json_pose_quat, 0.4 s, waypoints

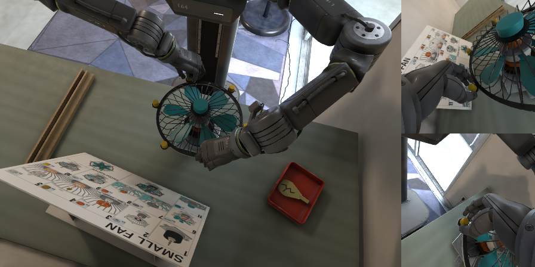R 349 20 150, -1 -1 -100, -32 95 -1, 21, tips 12 23 104, 20 56 106, 5 56 105, -9 35 53, -19 34 48. L 579 144 150, -2 1 -100, -31 95 1, 21, tips 13 -22 105, 20 -56 106, 5 -56 106, -8 -35 53, -18 -33 47. Base. Camera 793 144 732, -42 -7 -90, -25 97 4
{"right": {"position": [0.349, 0.020, 0.150], "rotation": [0.004, 0.162, -0.987, 0.004], "gripper": 0.021, "thumb": [0.012, 0.023, 0.104], "index": [0.020, 0.056, 0.106], "middle": [0.005, 0.056, 0.105], "ring": [-0.009, 0.035, 0.053], "little": [-0.019, 0.034, 0.048]}, "left": {"position": [0.579, 0.144, 0.150], "rotation": [0.008, 0.158, -0.987, -0.005], "gripper": 0.021, "thumb": [0.013, -0.022, 0.105], "index": [0.020, -0.056, 0.106], "middle": [0.005, -0.056, 0.106], "ring": [-0.008, -0.035, 0.053], "little": [-0.018, -0.033, 0.047]}, "base": [0.000, 0.000, 0.000]}

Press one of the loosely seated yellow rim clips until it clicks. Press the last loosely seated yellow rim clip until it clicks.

{"right": {"position": [0.349, 0.021, 0.159], "rotation": [0.030, 0.162, -0.986, 0.023], "index": [0.020, 0.057, 0.106], "ring": [-0.009, 0.034, 0.054], "little": [-0.018, 0.034, 0.049]}, "left": {"position": [0.578, 0.144, 0.158], "rotation": [0.037, 0.158, -0.987, -0.015], "gripper": 0.020, "thumb": [0.013, -0.023, 0.105], "ring": [-0.008, -0.034, 0.054], "little": [-0.018, -0.033, 0.048]}}
